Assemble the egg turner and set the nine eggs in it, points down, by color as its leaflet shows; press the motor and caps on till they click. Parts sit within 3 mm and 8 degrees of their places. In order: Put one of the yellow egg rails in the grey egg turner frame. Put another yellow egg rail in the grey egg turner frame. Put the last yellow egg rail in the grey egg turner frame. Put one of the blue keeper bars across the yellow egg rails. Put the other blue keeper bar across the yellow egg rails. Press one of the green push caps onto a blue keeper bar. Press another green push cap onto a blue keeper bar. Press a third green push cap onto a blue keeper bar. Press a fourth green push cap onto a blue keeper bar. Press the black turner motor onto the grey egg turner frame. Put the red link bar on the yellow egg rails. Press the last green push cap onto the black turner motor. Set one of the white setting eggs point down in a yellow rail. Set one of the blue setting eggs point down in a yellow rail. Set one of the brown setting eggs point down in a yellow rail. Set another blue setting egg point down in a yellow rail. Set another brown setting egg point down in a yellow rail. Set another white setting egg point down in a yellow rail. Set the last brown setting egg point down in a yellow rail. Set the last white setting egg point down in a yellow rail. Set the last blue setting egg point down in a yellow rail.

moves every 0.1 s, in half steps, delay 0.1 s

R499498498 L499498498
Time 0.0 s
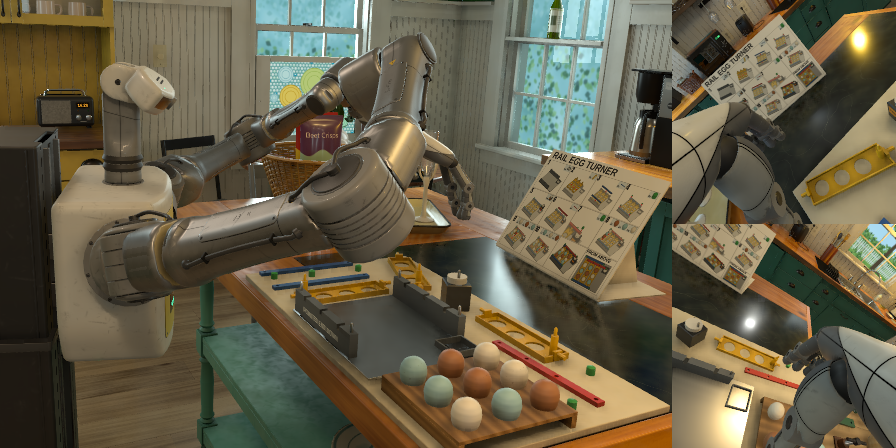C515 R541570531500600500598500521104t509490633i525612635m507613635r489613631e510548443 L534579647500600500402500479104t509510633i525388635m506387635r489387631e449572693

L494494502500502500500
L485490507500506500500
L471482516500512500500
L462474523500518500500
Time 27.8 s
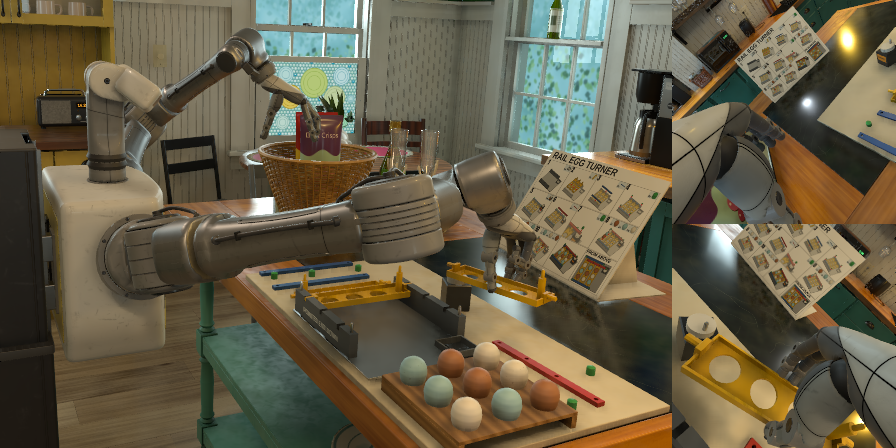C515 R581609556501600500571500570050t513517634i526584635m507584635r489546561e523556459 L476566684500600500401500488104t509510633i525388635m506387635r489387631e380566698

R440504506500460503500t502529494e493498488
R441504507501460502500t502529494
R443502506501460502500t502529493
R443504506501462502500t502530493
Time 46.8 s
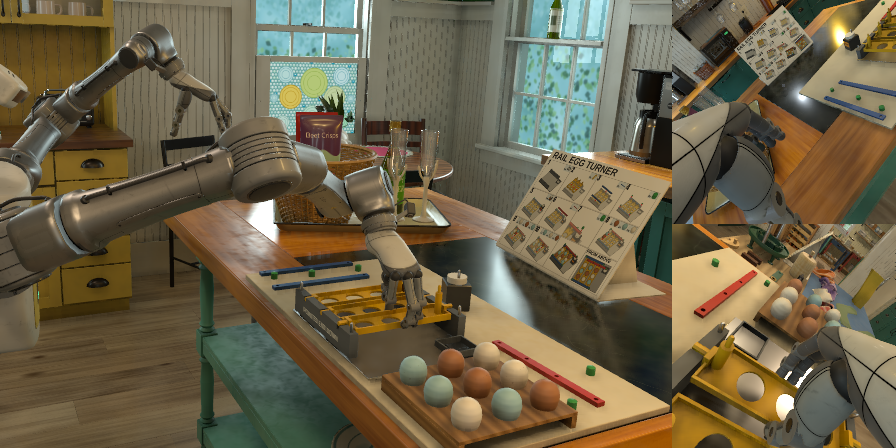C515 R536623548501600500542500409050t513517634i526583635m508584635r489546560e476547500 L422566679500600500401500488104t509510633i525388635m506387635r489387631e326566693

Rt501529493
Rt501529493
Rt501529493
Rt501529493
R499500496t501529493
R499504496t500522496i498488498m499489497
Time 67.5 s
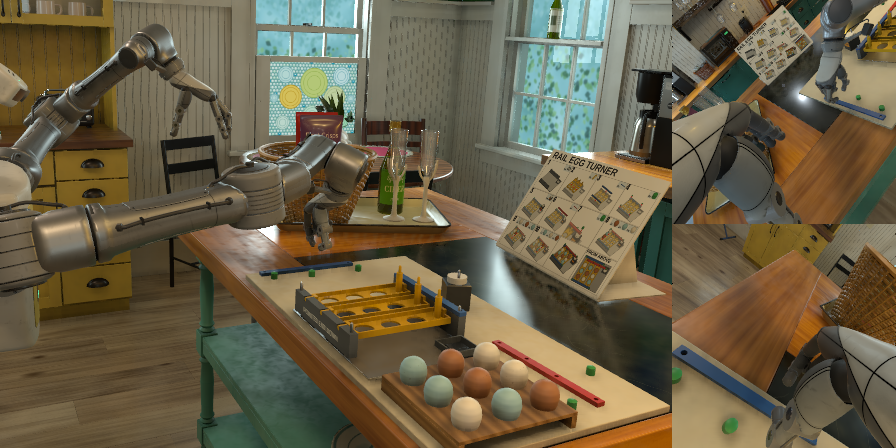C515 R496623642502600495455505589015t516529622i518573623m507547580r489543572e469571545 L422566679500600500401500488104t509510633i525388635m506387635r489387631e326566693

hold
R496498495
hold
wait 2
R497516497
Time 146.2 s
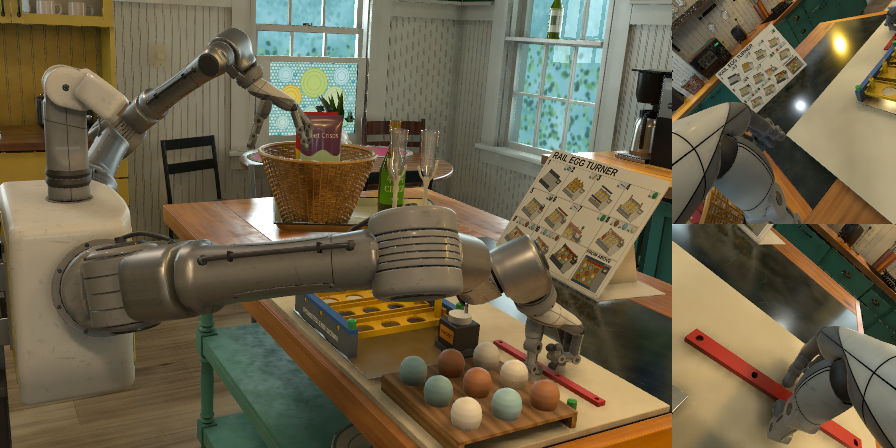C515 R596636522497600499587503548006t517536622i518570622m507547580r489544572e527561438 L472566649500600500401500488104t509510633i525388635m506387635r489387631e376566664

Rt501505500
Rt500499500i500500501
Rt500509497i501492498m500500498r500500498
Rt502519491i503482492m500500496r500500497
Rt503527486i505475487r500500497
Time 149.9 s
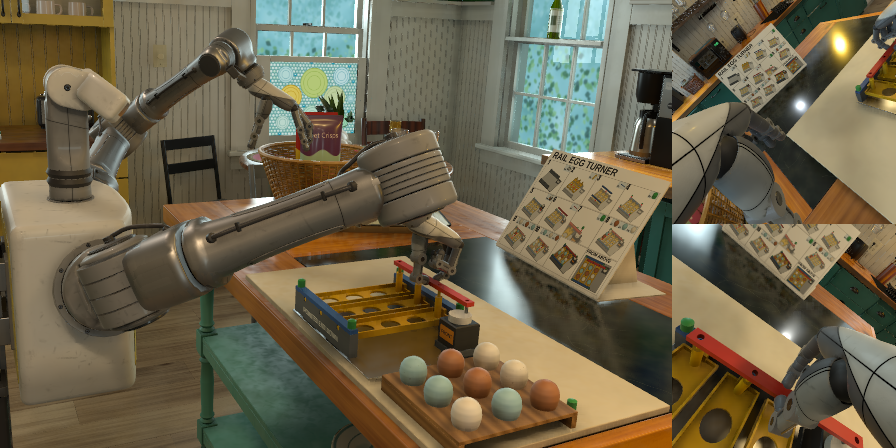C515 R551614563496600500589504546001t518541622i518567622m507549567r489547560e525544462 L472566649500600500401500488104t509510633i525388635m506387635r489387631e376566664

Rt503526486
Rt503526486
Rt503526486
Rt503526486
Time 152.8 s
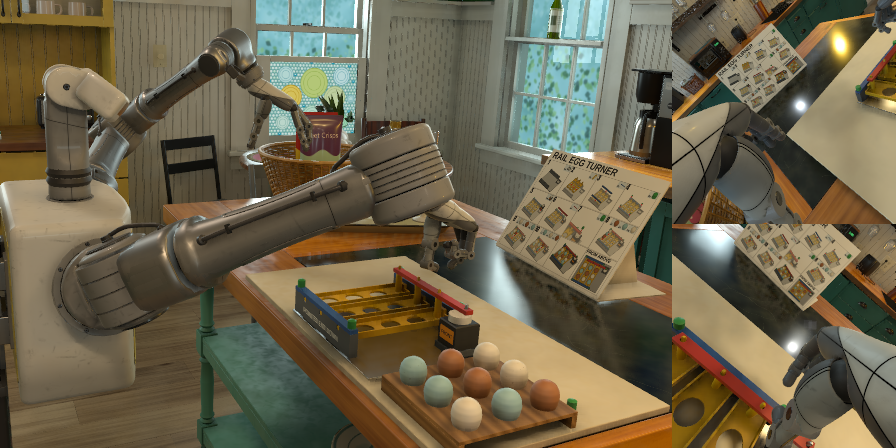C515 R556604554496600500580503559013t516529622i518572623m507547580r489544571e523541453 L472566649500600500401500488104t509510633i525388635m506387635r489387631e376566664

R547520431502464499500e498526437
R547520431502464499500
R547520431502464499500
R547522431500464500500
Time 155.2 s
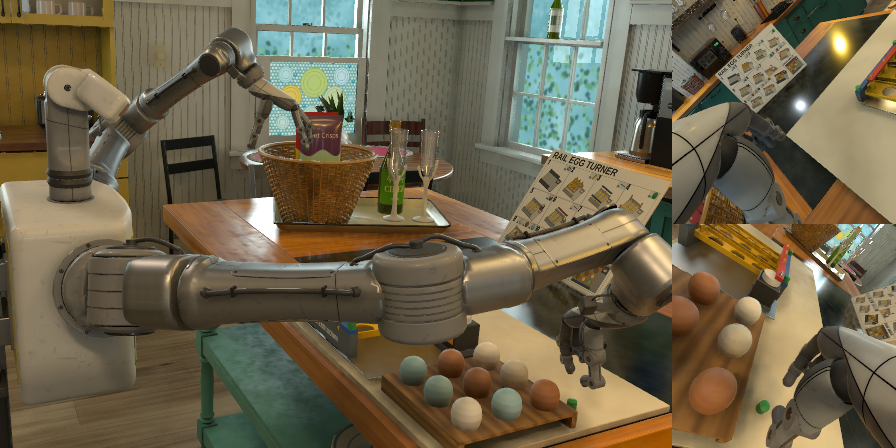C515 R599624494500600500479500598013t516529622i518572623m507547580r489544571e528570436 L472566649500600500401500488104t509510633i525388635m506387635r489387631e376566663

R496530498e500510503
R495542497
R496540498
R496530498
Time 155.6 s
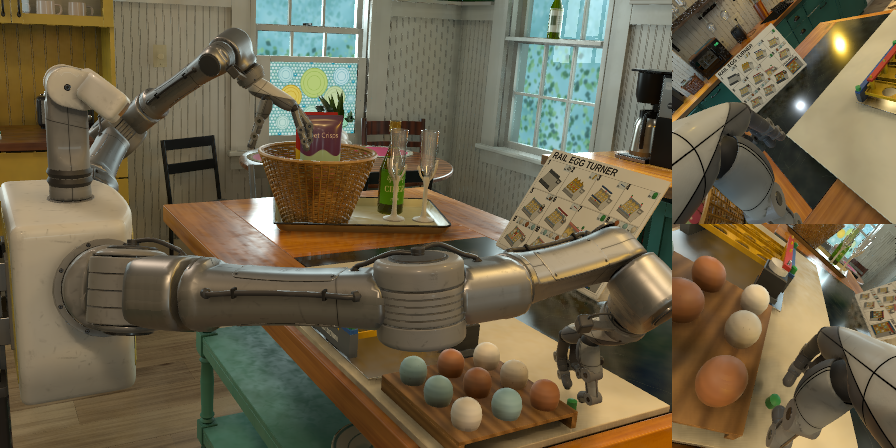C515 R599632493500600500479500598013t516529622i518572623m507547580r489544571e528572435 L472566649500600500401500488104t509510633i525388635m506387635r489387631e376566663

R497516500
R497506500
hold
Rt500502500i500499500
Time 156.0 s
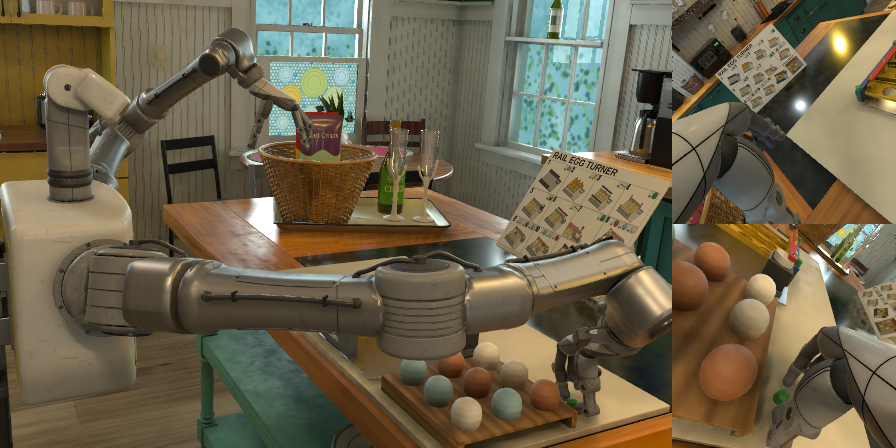C515 R599635493500600500479500598013t516529622i518572623m507547580r489544571e529575435 L472566649500600500401500488104t509510633i525388635m506387635r489387631e376566663

Rt501505500i501496500
hold
Rt501505500i501495500
Rt501505500i500496500
Rt501505500i500496500
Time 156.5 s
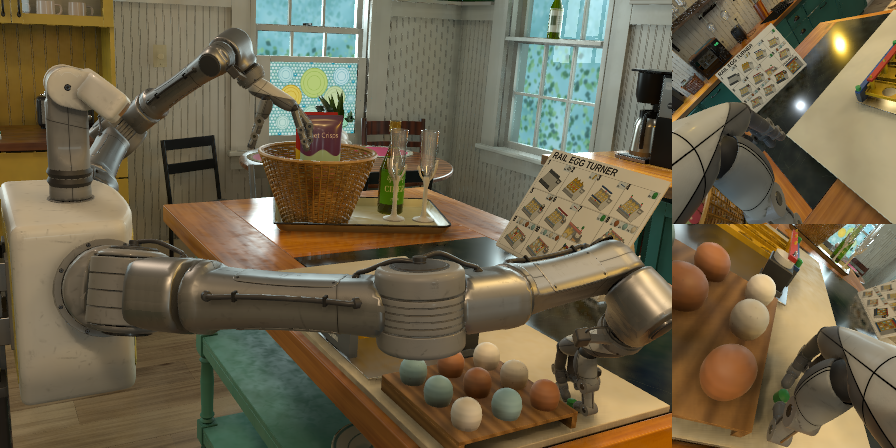C515 R599635493500600500479500598007t517534622i519568623m507547580r489544571e529575435 L472566649500600500401500488104t509510633i525388635m506387635r489387631e376566663

Rt501505500i500495500
Rt500505498i500495498
Rt501515494i503485492m500500497r500500497
Rt503525488i506476485
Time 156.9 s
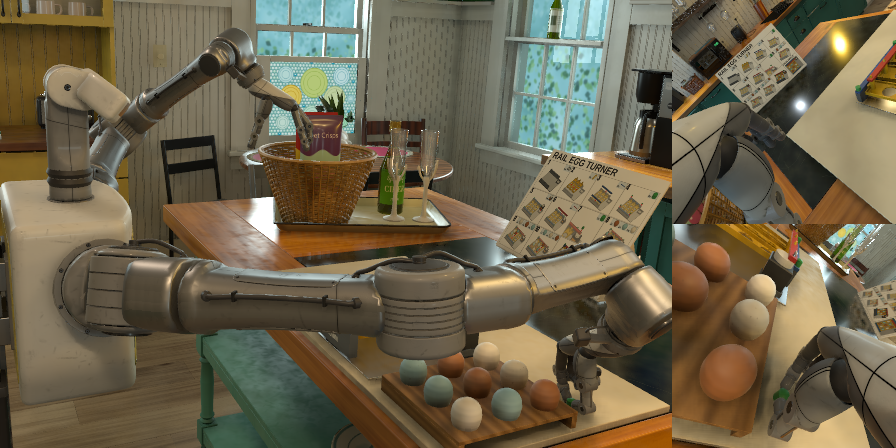C515 R599635493500600500479500598002t518538623i518565624m507547580r489544571e529575435 L472566649500600500401500488104t509510633i525388635m506387635r489387631e376566663

R499496498t503527486i506474483m500500496r500500497
R499482498t503527487m500500497r500500497
R497464500t503527487i506474484m500500497r500500497
R493440504502504499500t503527487m500500497r500500497
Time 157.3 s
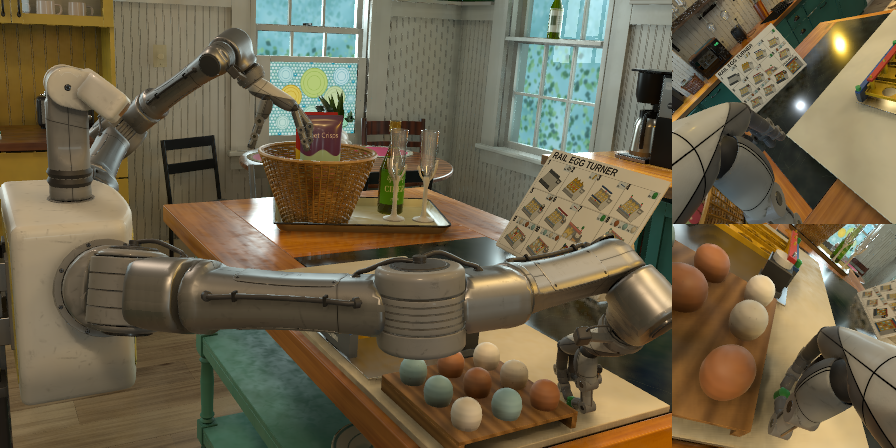C515 R599634493500600500479500598000t518539621i519564623m507547576r489544568e529574435 L472566649500600500401500488104t509510633i525388635m506387635r489387631e376566663

R489426509500510500500t503527487m500500497r500501497e492462496
R479438522500520500500t503527487m500500497r500501497
R469464538500532500500t503527487m500500497r500501497
R463478543500536500500t503527487m500500497r500501497
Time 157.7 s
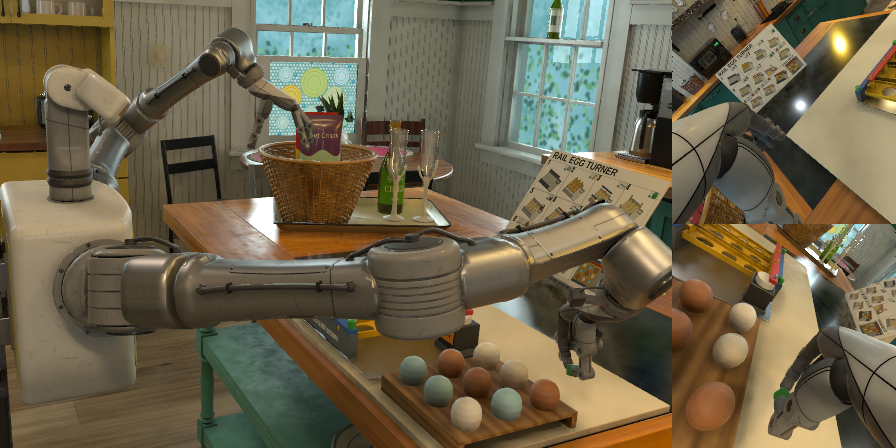C515 R597621496500600500487500599000t518539621i519564623m507547572r489545564e526567432 L472566649500600500401500488104t509510633i525388635m506387635r489387631e376566663

R462482545502538499500t503527487m500501497
R462482545502538499500t503527487r500501499
R463484543503536500500t503527487m500501499r500501499e484468487
R463484543503536500500t503527487m500501499
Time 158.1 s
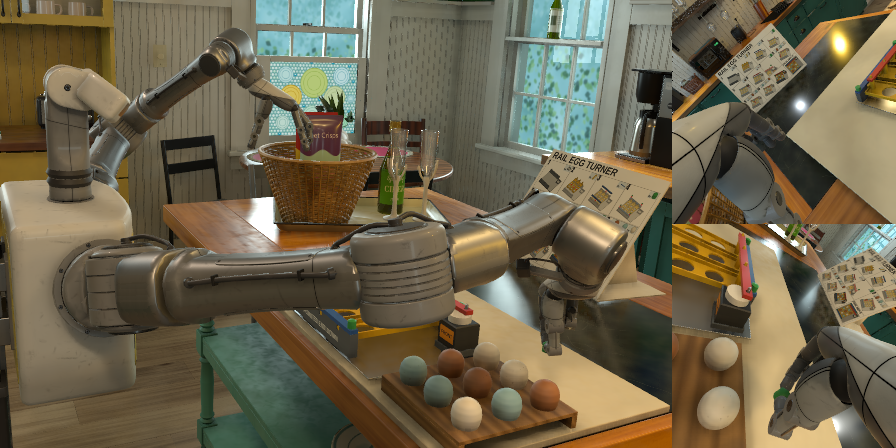C515 R589617506500600499515501599000t518539622i519564623m507548568r489546561e521561425 L472566649500600500401500488104t509510633i525388635m506387635r489387631e376566664

R463482543500538500500t503527487
R463482543500538500500t503527487
R463482543502538499500t503527487
R463482543502538499500t503527487
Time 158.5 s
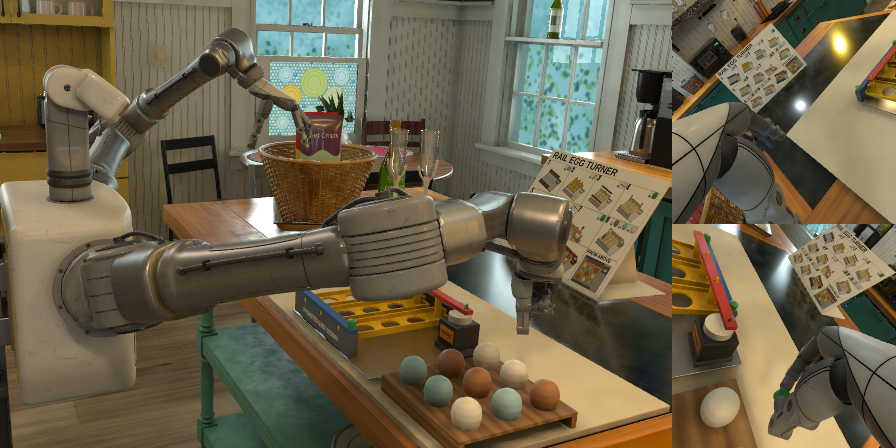C515 R582613515500600499542501591000t518539622i519564623m507549568r489546560e518553424 L472566649500600500401500488104t509510633i525388635m506387635r489387631e376566664

R463482543502538499500t503527487
R463484543500536500500t503527487
R463484543500536500500t503527487
R463484543500538500500t503527487e508480538
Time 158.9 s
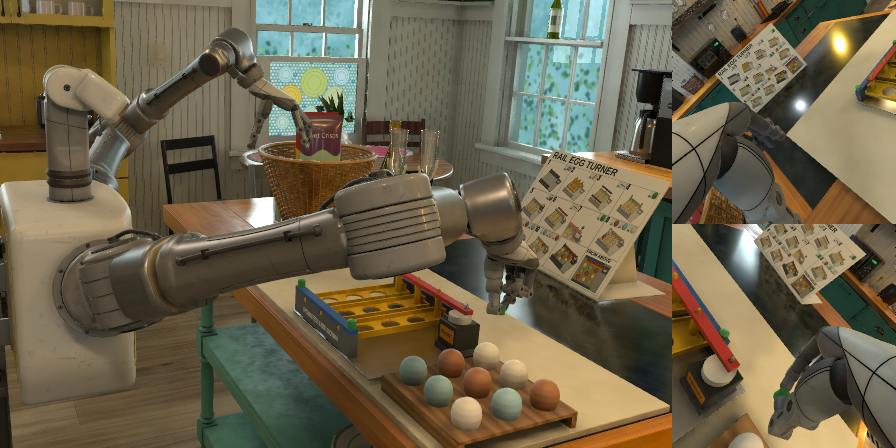C515 R575610525500600499566500575000t518539622i519564623m507549568r489546560e518549427 L472566649500600500401500488104t509510633i525388635m506387635r489387631e376566664

R465484542500538500500t503527487e510480544
R466484541502536499500t503527487e510482546
R468488537502532499500t503527487
R478504523500522500500t503527487
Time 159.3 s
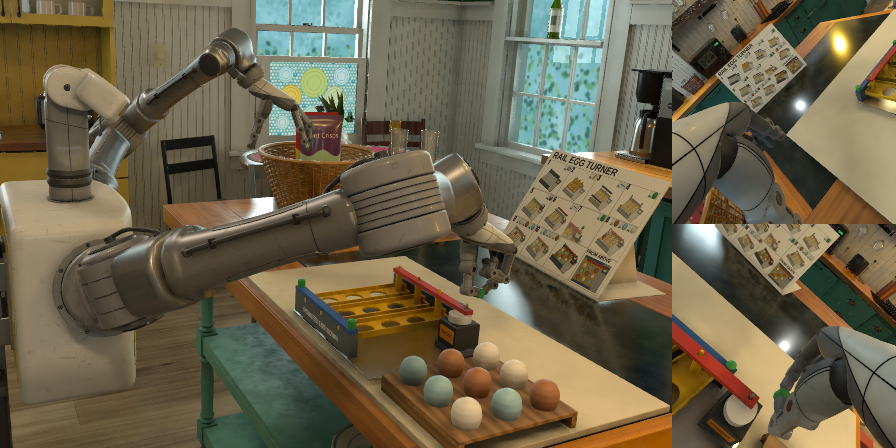C515 R567607535500600500584500554000t518539622i519564623m507549568r489546560e520544435 L472566649500600500401500488104t509510633i525388635m506387635r489387631e376566664

R489518512500510500500t503527486
R496518501t503527486
Rt502527487
Rt502527487
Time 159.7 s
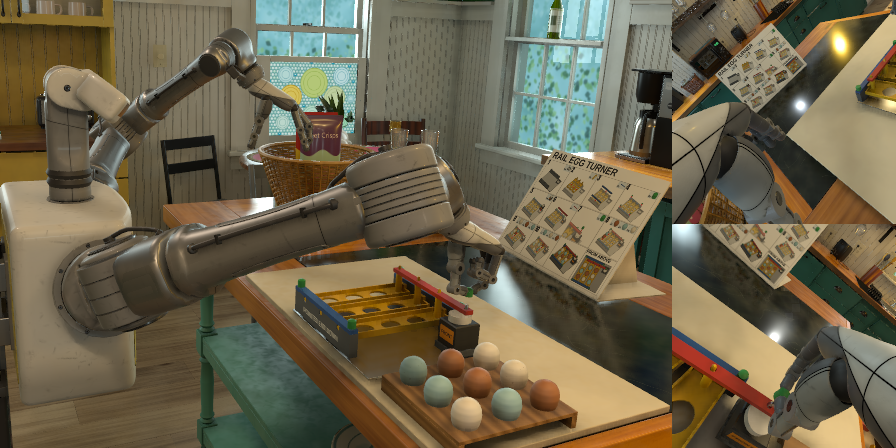C515 R564609538501600500589500545000t518539621i519564623m507549568r489546560e521544439 L472566649500600500401500488104t509510633i525388635m506387635r489387631e377566664

Rt502527487
R499500498t502527487
R497510497t502527487
R496518495t502527487
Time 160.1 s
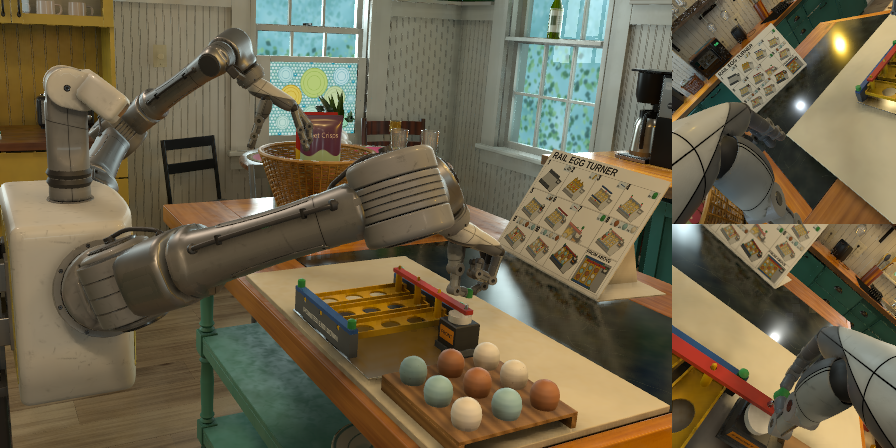C515 R564609538501600500589500545000t518539621i519564623m507549568r489546560e521545439 L472566649500600500401500488104t509510633i525388635m506387635r489387631e376566664

R499518496t502527487
R500514497t502527487
R499508498t502527487
Rt502528487
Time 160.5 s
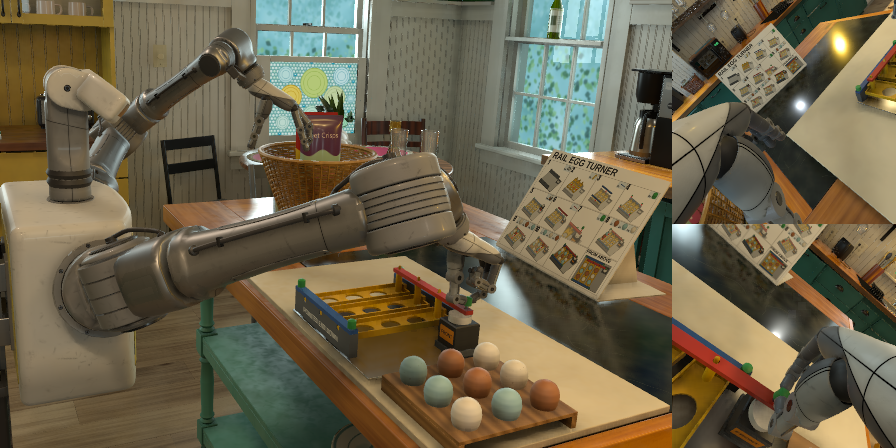C515 R564613538500600500589500545001t518539621i519563623m507549568r489546560e522547439 L472566649500600500401500488104t509510633i525388635m506387635r489387631e376566664

Rt502528487
Rt502528486
R497500497t502527486
R497506497t502527486
R499512498t502527487
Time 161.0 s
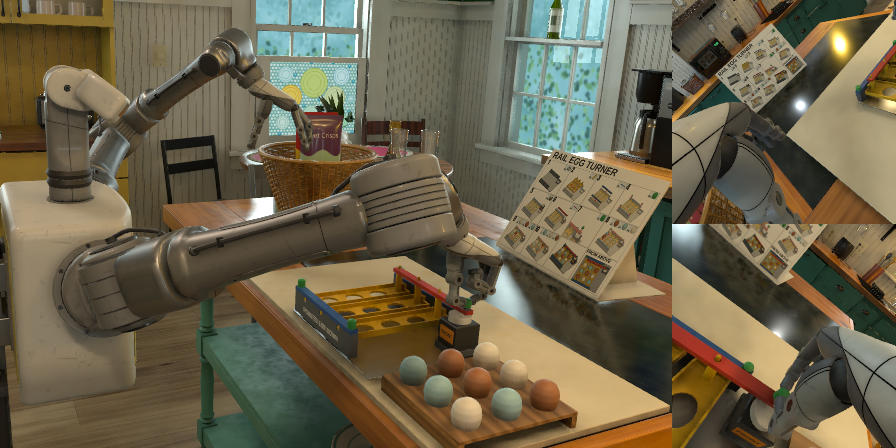C515 R564614538501600500589500545000t518539621i519564623m507549568r489546560e522547439 L472566649500600500401500488104t509510633i525388635m506387635r489387631e376566664

R499514498t502527487
R499520498t502527487
Rt502527487
Rt503527488
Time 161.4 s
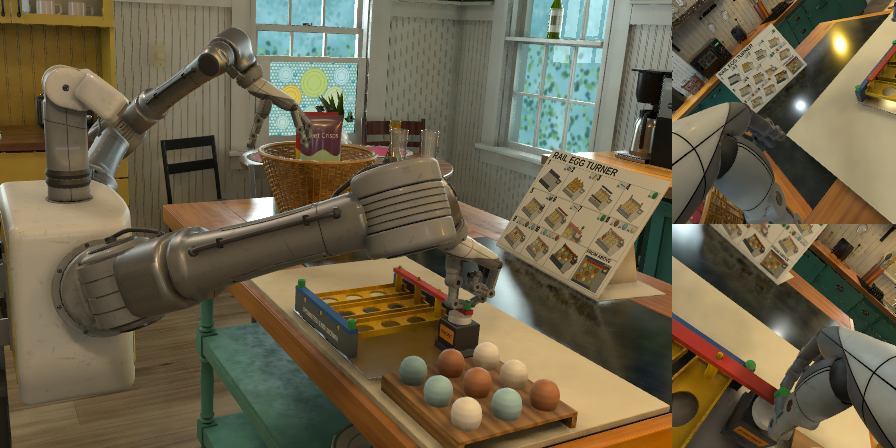C515 R564615538501600500589499546001t518539621i519564622m507549568r489546560e523548439 L472566649500600500401500488104t509510633i525388635m506387635r489387631e377566664

R500516497t503527488
Rt503527488
R500514497t503527488
R500508497t503527488
R500502497t503527488
R500494497t503527488
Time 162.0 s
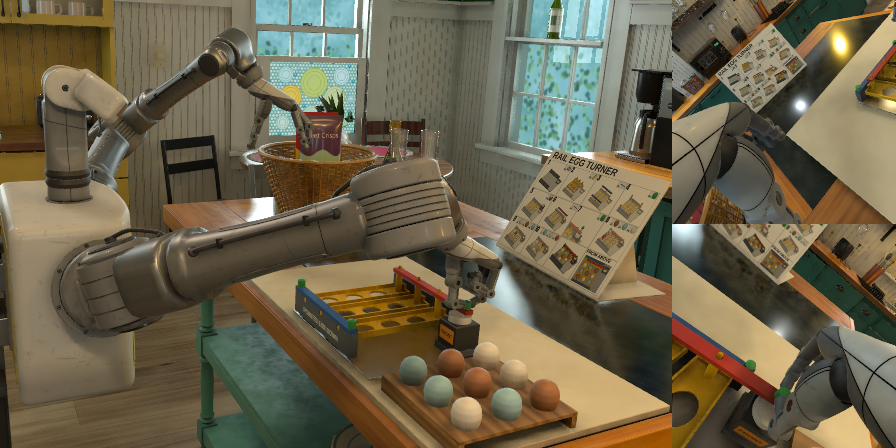C515 R564615538501600500589499546001t518539621i519563623m507549568r489546560e523548439 L472566649500600500401500488104t509510633i525388635m506387635r489387631e377566664

R499490498t503527487
R499490498t503528486
Rt503528486e498490504
Rt503528486
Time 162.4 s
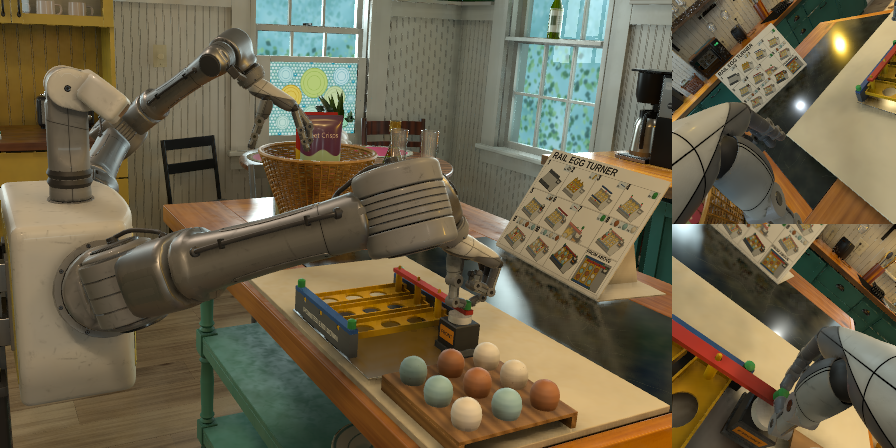C515 R564614538500600500589500545001t518539622i519563623m507549568r489546560e523548439 L472566649500600500401500488104t509510633i525388635m506387635r489387631e377566664

Rt503528486
Rt503528486
R499496498t503528486
R499498498t502522490i504480488
Rt500508497i501493497
Rt500499500i499500500
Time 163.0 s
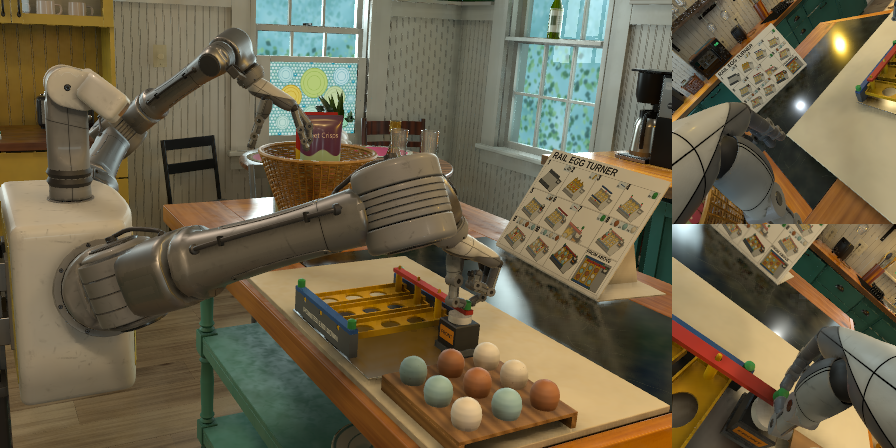C515 R564614538501600500589499545001t518539622i519563623m507549568r489546560e522547439 L472566649500600500401500488104t509510633i525388635m506387635r489387631e376566664

Ri499500500
R499500496i500501500
Rt500500499
Rt500498499i500502499
Rt499493499i499507499m500499504r500499503
Rt499492500i499508499m500499506r500499506
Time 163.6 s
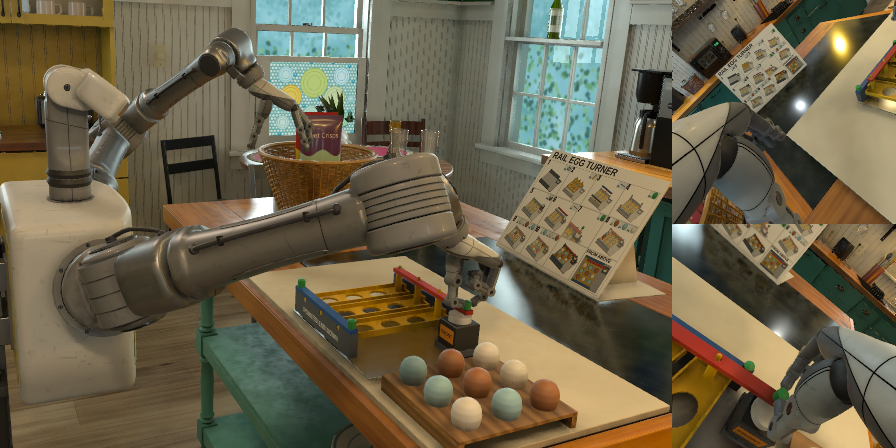C515 R564614538501600500589500546005t517536622i518566623m507549568r489546560e522547439 L472566649500600500401500488104t509510633i525388635m506387635r489387631e376566664

Rt499495501i499504501m500500506r500499506
Rm500500507r500499506
Rm500500506r500499505
Ri500499500m500499505r500498504
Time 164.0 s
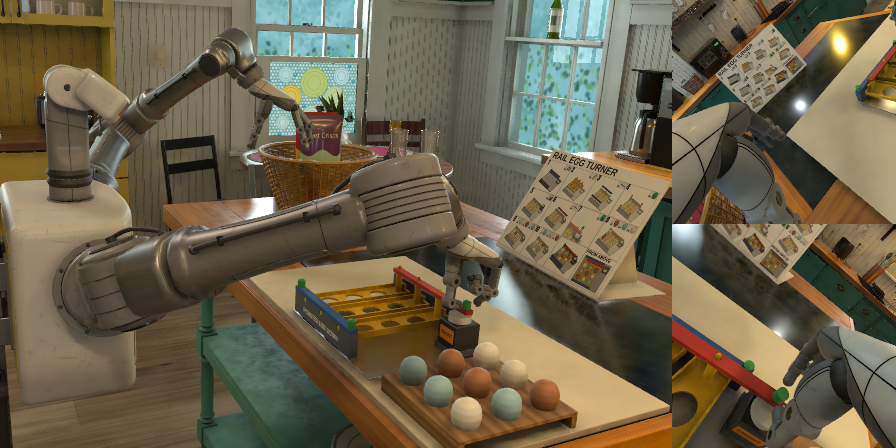C515 R564614538501600500589500545015t516529622i518573624m507548575r489545567e522547439 L472566649500600500401500488104t509510633i525388635m506387635r489387631e376566664

hold
hold
R499484498r500500501
R499468498
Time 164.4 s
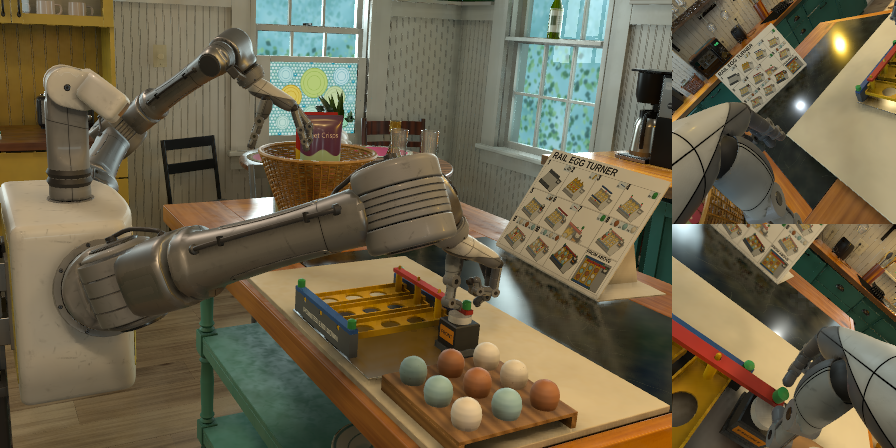C515 R564614538501600500589500545014t516529622i518572624m507547580r489543571e522547439 L472566649500600500401500488104t509510633i525388635m506387635r489387631e376566664

R499452498
R497444500
R499452498
R499466498
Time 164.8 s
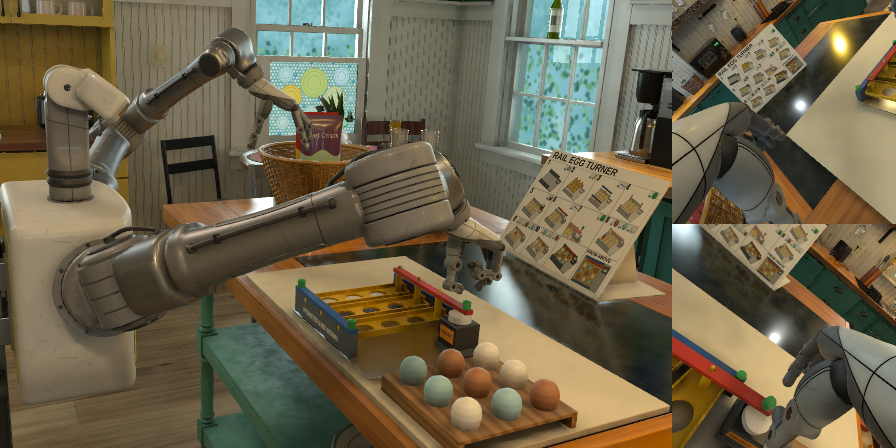C515 R564606538501600500589500546014t516529622i518572624m507547580r489543572e520543439 L472566649500600500401500488104t509510633i525388635m506387635r489387631e376566664

R499482498
hold
hold
hold
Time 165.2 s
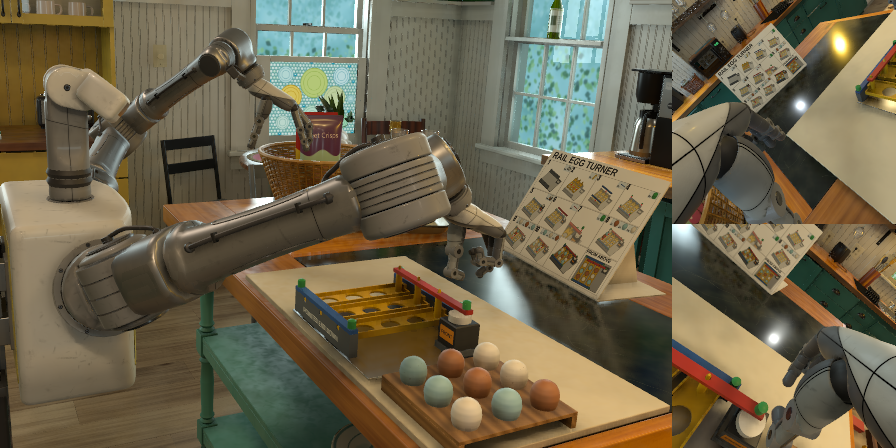C515 R564601538500600500589500545014t516529622i518572624m507547580r489543572e520541439 L472566649500600500401500488104t509510633i525388635m506387635r489387631e376566664

Rt500500501i500502502
Rt498493507i498510508
Rt496480512i498525512
Rt494467510i499530509
Rt495470503i501524502
Ri501515498
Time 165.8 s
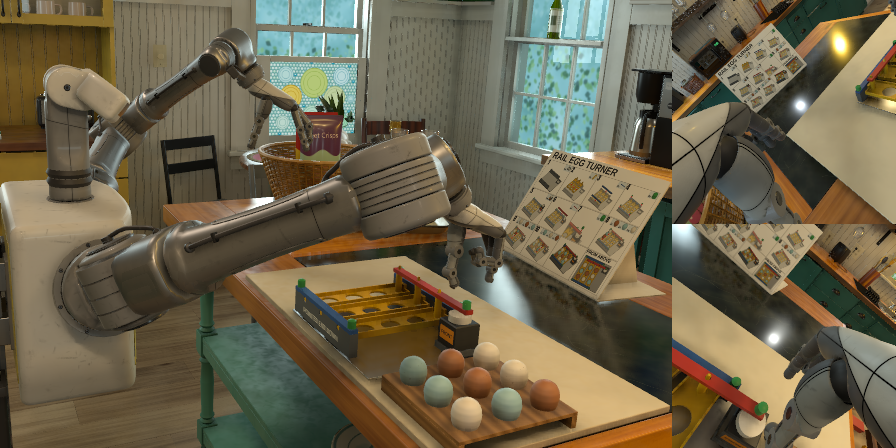C515 R564601538500600500589500545046t512510635i515598636m507547580r489543572e520541439 L472566649500600500401500488104t509510633i525388635m506387635r489387631e376566664

Rt499491498
hold
Ri500503499
R501500494500496500500t501506501i500497501
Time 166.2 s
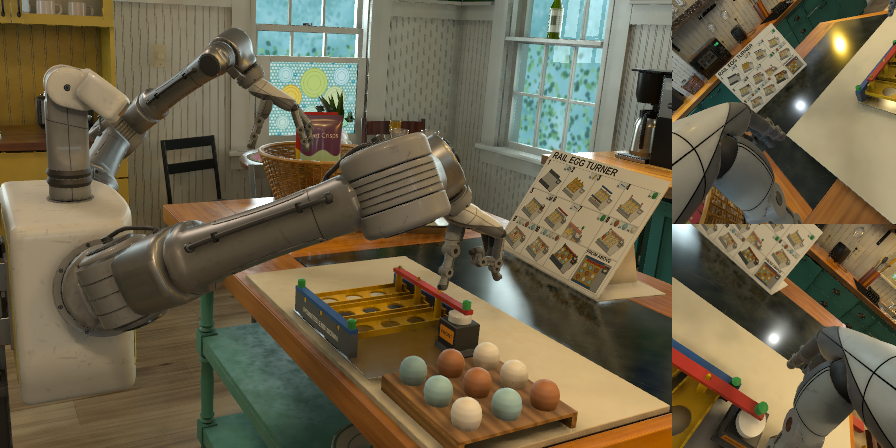C515 R564601538501600500589500545072t509490633i516610635m507547580r489543572e520541439 L472566649500600500401500488104t509510633i525388635m506387635r489387631e376566664

R501502489500488500500t502510501i500493501
R502504480501476502500t502512500i500490500
R503508472501464502500t502510500i500490500e492510465
R506510464500456500500t502510500i500491499
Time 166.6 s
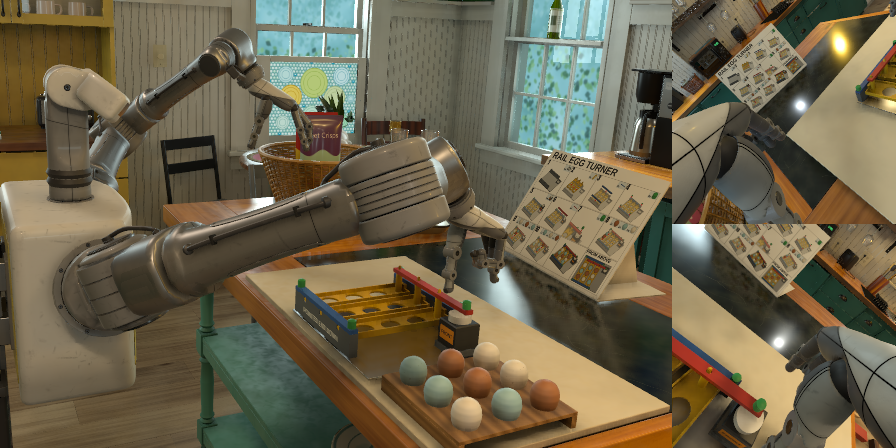C515 R564602536500600500584500554059t510500634i516602636m507547580r489543572e519543435 L472566649500600500401500488104t509510633i525388635m506387635r489387631e376566664

R507512461500450500500t502510500i500491500
R507512461501446502500t502511500i500490500
R508512462501446502500t501504500i500495500
R508512462500446500500t501504500i500495500
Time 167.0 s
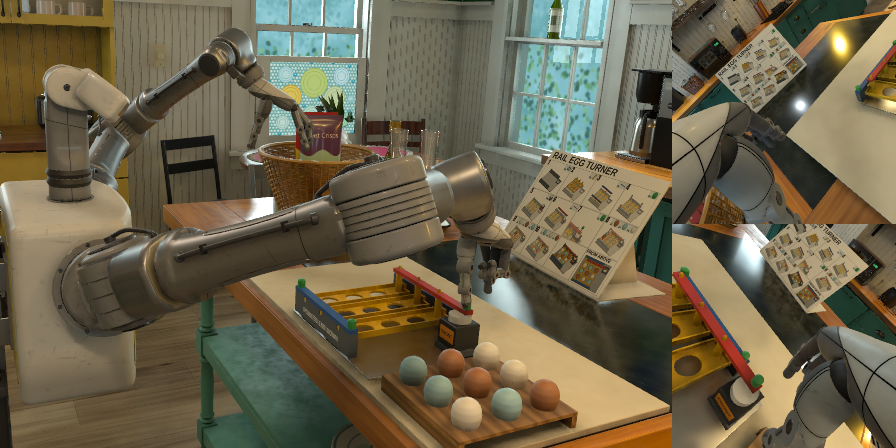C515 R566605529500600499559500580040t512512634i516590636m507547580r489543572e517546426 L472566649500600500401500488104t509510633i525388635m506387635r489387631e376566664

R508514460500446500500i500497500
R508512460500446500500i500497500
R507512461498446501500t500502500
R505514465500448503500t500506500i501491499m500500499r500500499e515526509
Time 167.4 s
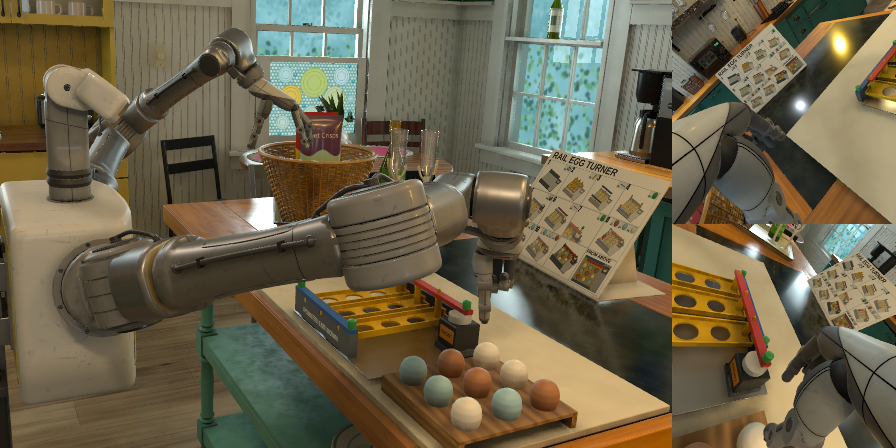C515 R568608521501600500523500597034t513516634i516585636m507547580r489543572e516551422 L472566649500600500401500488104t509510633i525388635m506387635r489387631e376566664

R505518468500452503500t500498500i500499500m500500501r500501500e516524513
R502524475498466501500t500501500i500499500r500501500e514520514
R500530487498482501500t500498500i500505500m500500501r500500501
R499524496i500503500r500499500
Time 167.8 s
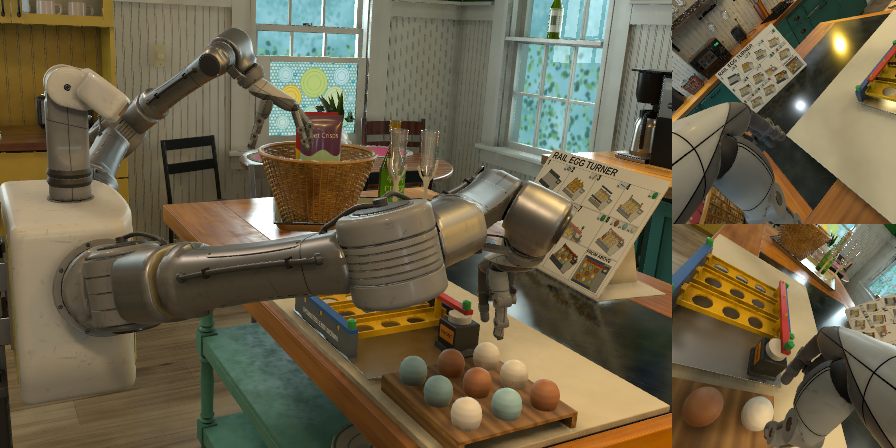C515 R569612514500600500489500599031t513517634i517582635m507547580r489544571e519556422 L472566649500600500401500488104t509510633i525388635m506387635r489387631e376566664

hold
R497500497500500500500
hold
hold
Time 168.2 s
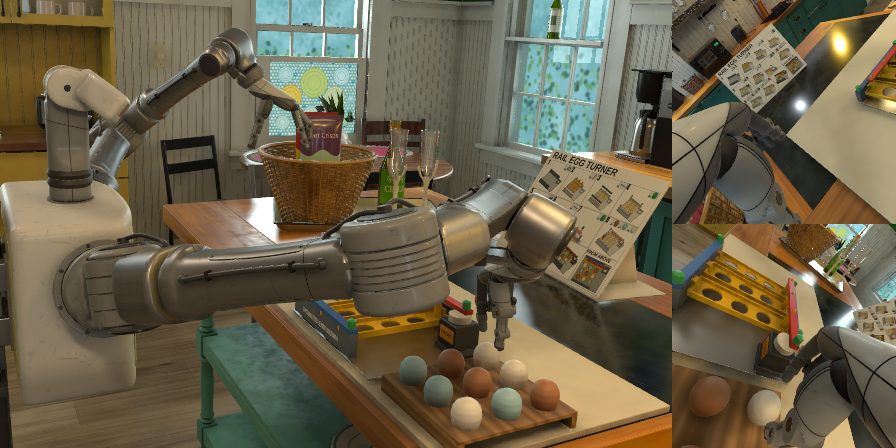C515 R569615513500600500487500599032t513517634i517585635m507547581r489543571e519557423 L472566649500600500401500488104t509510633i525388635m506387635r489387631e376566664

R497516500
R496534501
R496540501
R496534498
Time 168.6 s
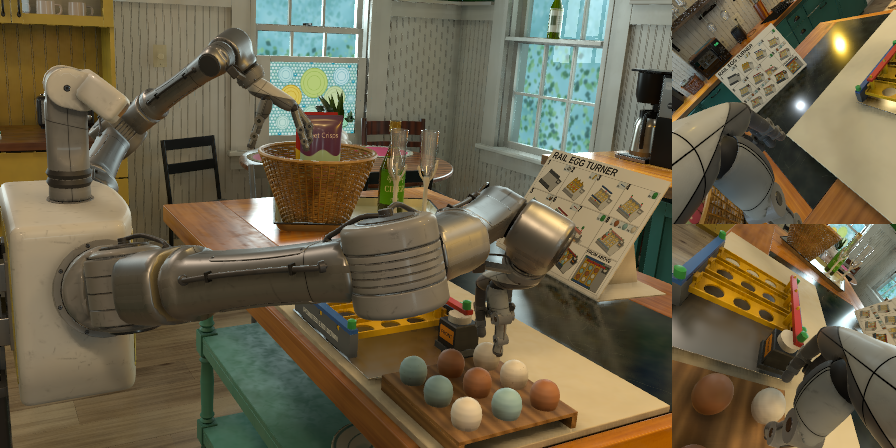C515 R569619514500600500487500599032t513517634i517585635m507547581r489543571e520559423 L472566649500600500401500488104t509510633i525388635m506387635r489387631e376566664

R496520498
hold
hold
R499498498t500502500i499499500
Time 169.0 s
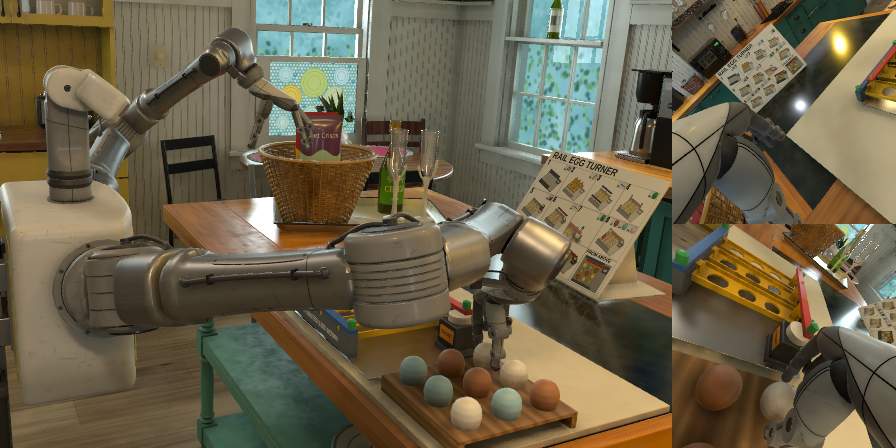C515 R569624514500600500487500599032t513517634i517585635m507547581r489543571e520561422 L472566649500600500401500488104t509510633i525388635m506387635r489387631e376566664

Rt501505500i500495500
Ri500495500
Ri500495500
Rt501503500i500495500
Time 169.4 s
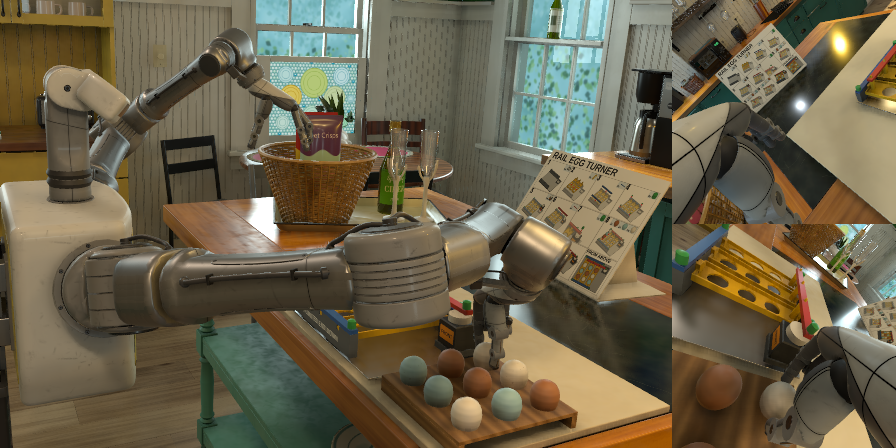C515 R569624514500600500487500599026t514521634i516580635m507547581r489543571e520561422 L472566649500600500401500488104t509510633i525388635m506387635r489387631e376566664

Ri500495500
Rt500499500i500495500
Rt500504499i500496499m500500499
Rt500510498i501491498m500500497r500500497
Rt501515497i502487497m500500496
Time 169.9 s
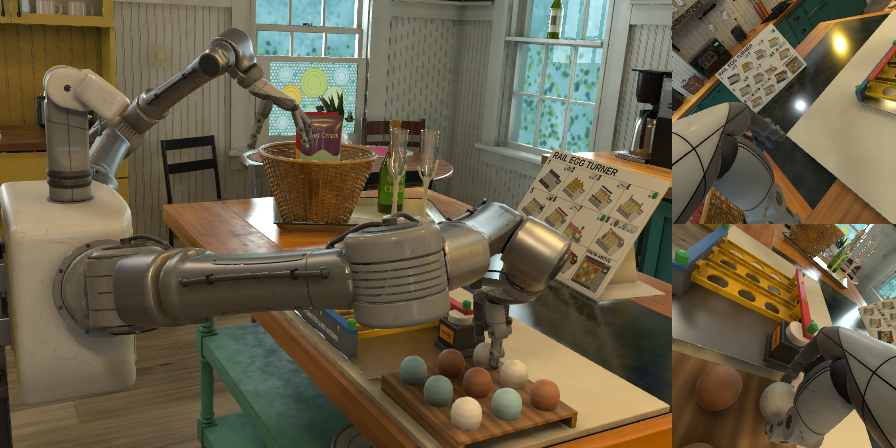C515 R569624514500600500487500599024t514522634i516577636m507547580r489543571e520561422 L472566649500600500401500488104t509510633i525388635m506387635r489387631e376566664

R499496498t501514497r500500497
R499480498t501514498i502486497m500500497r500500497
R499460498t500514498m500500497r500500497
R497436500t501514498m500500497r500500497e495474507
